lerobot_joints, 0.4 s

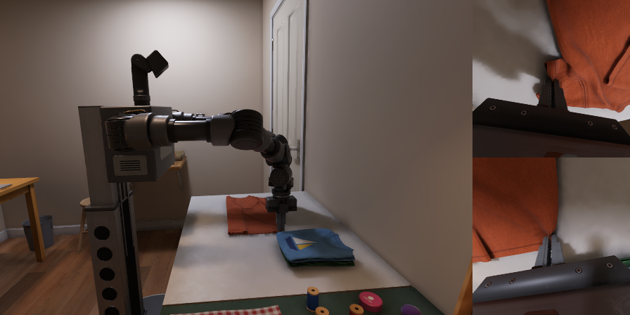R joints 93 12 -121 76 -61 10 -116, 586 -153 15, 0 0 -100, 100 4 0, 4. L joints 93 -1 -131 53 -59 26 -150, 642 121 23, -2 2 -100, -86 50 2, 3. Torso joints 717. Base. Camera 387 -1091 468, 3 98 -18, 100 -4 -2
{"right_j1.pos": 93.1, "right_j2.pos": 11.8, "right_j3.pos": -121.3, "right_j4.pos": 76.2, "right_j5.pos": -60.9, "right_j6.pos": 10.0, "right_j7.pos": -116.3, "right_grip.pos": 4, "left_j1.pos": 93.0, "left_j2.pos": -1.5, "left_j3.pos": -130.9, "left_j4.pos": 52.7, "left_j5.pos": -58.7, "left_j6.pos": 26.2, "left_j7.pos": -150.1, "left_grip.pos": 3, "t1.pos": 717.3, "forward.pos": 0.0, "left.pos": 0.0, "turn_left.pos": 0.0}

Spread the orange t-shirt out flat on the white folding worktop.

{"right_j1.pos": 94.6, "right_j2.pos": 13.8, "right_j3.pos": -120.2, "right_j4.pos": 81.7, "right_j5.pos": -60.8, "right_j6.pos": 6.2, "right_j7.pos": -113.4, "right_grip.pos": 5, "left_j1.pos": 97.7, "left_j2.pos": -1.5, "left_j3.pos": -128.2, "left_j4.pos": 58.2, "left_j5.pos": -65.6, "left_j6.pos": 25.2, "left_j7.pos": -142.1, "left_grip.pos": 2, "t1.pos": 717.5, "forward.pos": -0.1, "left.pos": 0.0, "turn_left.pos": 0.0}
